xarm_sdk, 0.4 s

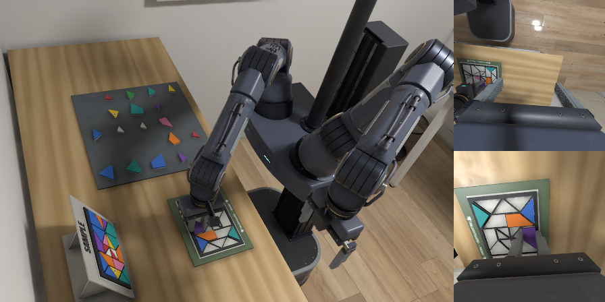R 481 204 33, 0 0 -100, 100 -2 0, 25. L 330 462 273, 0 0 -100, 0 100 0, 110. Base. Camera 825 749 1000, -40 -57 -71, -89 42 16
right.set_servo_cartesian([480.7, 204.3, 32.7, -179.9, 0.1, 88.6])
right.set_gripper_position(196)
left.set_servo_cartesian([329.7, 461.5, 272.5, -179.9, -0.1, -180.0])
left.set_gripper_position(850)
base.move(0.0, 0.0, 0.0)

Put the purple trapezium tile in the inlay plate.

right.set_servo_cartesian([481.1, 204.2, 26.3, -179.8, 0.1, 88.1])
right.set_gripper_position(126)
